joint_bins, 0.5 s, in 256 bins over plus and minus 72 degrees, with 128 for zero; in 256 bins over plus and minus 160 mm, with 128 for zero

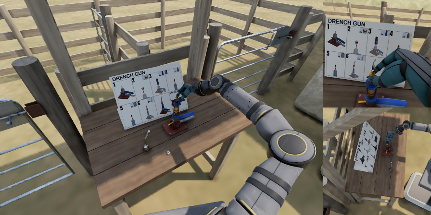R joints 65 66 83 82 -33 43 11, 601 -22 218, -3 64 -77, 100 4 0, 2, tips 13 29 105, 13 50 106, 6 37 56. Torso joints 592. Base. Camera 22 146 710, 72 -11 -68, -15 -99 0

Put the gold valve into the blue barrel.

130 129 128 131 127 125 127 0 128 128 128 128 128 128 128 128 128 128 128 128 128
